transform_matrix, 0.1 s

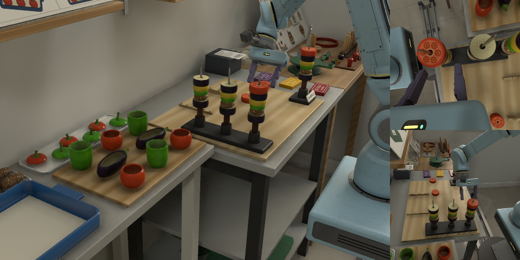R 448 -33 195, 0 61 -80, 100 1 0, 56. Camera -20 1098 636, 45 -78 -45, -86 -51 2
matrix: -0.006 1.000 -0.005 0.448 0.796 0.007 0.605 -0.033 0.605 0.000 -0.796 0.195; gripper: 0.056

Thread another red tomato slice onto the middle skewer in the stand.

matrix: -0.136 0.986 -0.091 0.472 0.808 0.164 0.567 -0.076 0.574 0.004 -0.819 0.179; gripper: 0.059
